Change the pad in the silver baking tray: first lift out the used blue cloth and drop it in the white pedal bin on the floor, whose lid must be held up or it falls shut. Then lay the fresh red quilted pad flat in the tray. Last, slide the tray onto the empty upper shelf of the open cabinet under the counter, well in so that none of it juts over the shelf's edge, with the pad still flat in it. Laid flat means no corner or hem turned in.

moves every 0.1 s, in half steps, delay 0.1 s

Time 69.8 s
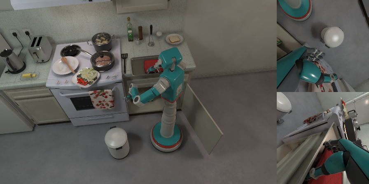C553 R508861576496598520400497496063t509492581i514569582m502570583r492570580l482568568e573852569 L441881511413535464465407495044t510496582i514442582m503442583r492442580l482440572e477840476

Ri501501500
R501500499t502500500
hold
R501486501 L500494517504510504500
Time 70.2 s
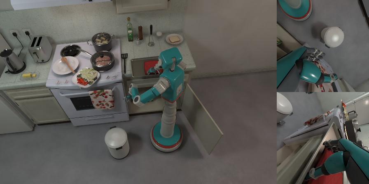C553 R508861573496598519400497496063t510492581i514570582m502570583r492570580l482568568e573853568 L441881511413535464465407495044t510496582i514442582m503442583r492442580l482440572e477840476

R501462507 L498486548509532511500
R511454520497500506500t500502501i500498501m500498500r500498500l500499501 L501480571513548515500
R530464535496500516500i499498501 L506476576513552515500
R558480546493500527500t499505501i499495501m500495500r500495500l500497502e576492491 L513476575513554515500
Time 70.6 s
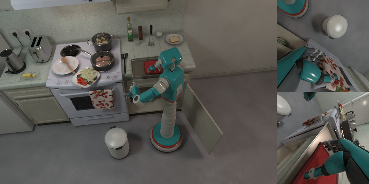C553 R510854576493598518400494496063t511493581i515569582m502569583r492569580l482568568e572851570 L441878523405529489471404496044t510496582i514442582m503442583r492442580l482440572e477840478

R587492554490500533500t499503501i499498501m501500500e609492464 L522476572511554514500
R611498542489500537500t500509502i500497501m500499500r500495500l500497502e617488430 L529476568510554513500
R627498519489500540500t500504500i500500499m500496500r500496500l500497502e605488396 L533476563510554513500
R630500493490502538500t500502499i500493499m500492499r500495500l500496502e575490378 L536478558510554513500
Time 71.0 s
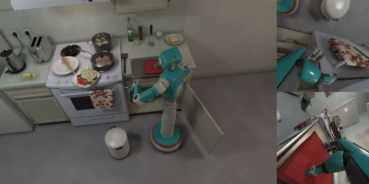C553 R529853586469595510405469496057t510499583i514564584m503567583r492564580l482565570e593849563 L445873539406518529480402498044t510496582i514442582m503442583r492442580l482440572e477839480

R617500472490502538500m500496500r500495500l500496502e544492375 L541480555509556511500
R607502474490502538500t500506499i500493499m500495500r500495500l500495501e518492399 L548482548507556513500
R606502492489500537500t500504500i500500499m500495500r500495500l500495501 L554484542506556511500
R583500504493500530500t500506500i500498500r500496500 L558486538504556510500
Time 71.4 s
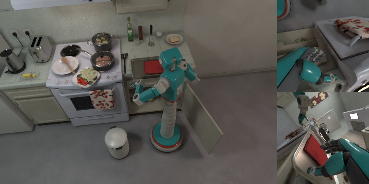C553 R553852582444583504417444501045t510503582i514557583m503560583r492558580l482558572e605847537 L455868552425508566489401499044t510496582i514442582m503442583r492442580l482440572e476839480

R541500504496500516500i500499500m500499500 L564488532504554510500
Rt500509500i500495500m500499500 L567490524504554510500
Rt500501500i501500500 L569490515503556508500
Rt500509500i500496500m500496500 L572492504501556507500
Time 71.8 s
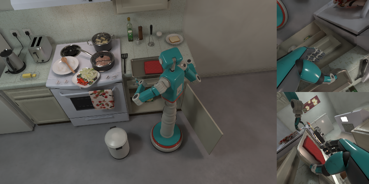C553 R561852583436577502424436502036t510509582i514554583m503557583r492555580l482556572e605846534 L470866559457501590496400499044t510496582i514442582m503442583r492442580l482440572e475837479

Rt500497500i500501500m500498500 L574496497500556506500
L558498495501544504500
L530498496500522503500
Rt500498500
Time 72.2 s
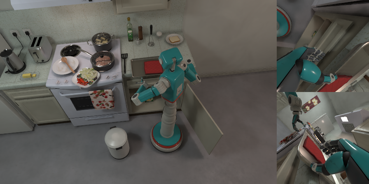C553 R561852583436577501423436502036t510508582i514554583m503554583r492555580l482556572e605846534 L484865560491500600500400500044t510496582i514442582m503442583r492442580l482440572e473835478

hold
hold
hold
L500500497
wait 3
R489516503 L497498523
R477534506 L495498545
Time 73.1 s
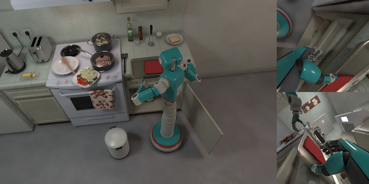C553 R561852583436577501423436502037t510507582i514555583m503554583r492555580l482556572e605846534 L484865560492500600500400500044t510496582i514442582m503442583r492442580l482440572e473834477

R476536507501498501500 L493498552
R479532504 L493500550500498500500
R480528500 L495500542
R482524499 L497498534
